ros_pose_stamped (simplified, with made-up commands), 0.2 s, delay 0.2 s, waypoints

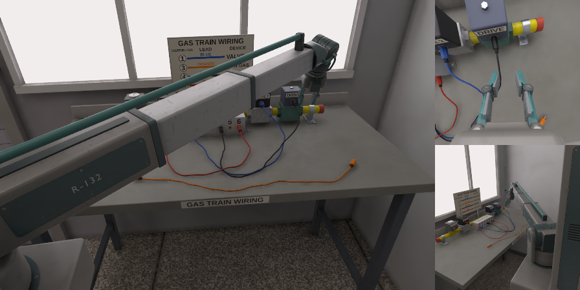R 668 -802 154, 44 -11 -89, -24 -97 0, 32. Base. Camera -258 -321 558, 85 -13 -51, -17 -99 -3
pose: {position: {x: 0.6676, y: -0.8019, z: 0.1539}, orientation: {x: 0.966, y: -0.116, z: 0.229, w: 0.027}}
gripper: {position: 0.0319}
base: {forward: 0.0000, left: 0.0000, turn_left: 0.000}

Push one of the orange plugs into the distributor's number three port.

pose: {position: {x: 0.5641, y: -0.8149, z: 0.1439}, orientation: {x: 0.950, y: -0.215, z: 0.222, w: 0.049}}
base: {forward: 0.0001, left: -0.0002, turn_left: 0.000}
